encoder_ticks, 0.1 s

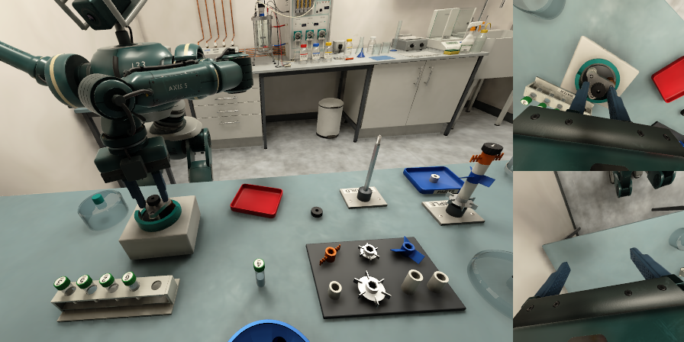R joints -3 124 27 101 -51 102 -155, 350 -373 1083, 0 0 -100, 0 100 0, 110. L joints 99 32 -92 73 97 -96 60, 558 200 901, 0 1 -100, -32 95 1, 34. Torso joints 260. Base. Camera 919 426 1203, -82 -2 -57, 2 100 -7
2009,3462,2355,3196,1465,3209,280,110,3179,2415,1001,2875,3146,960,2725,34,260,0,0,2048

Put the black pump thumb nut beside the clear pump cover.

2009,3462,2356,3196,1465,3209,280,110,3179,2415,1001,2875,3146,960,2731,13,260,0,0,2048
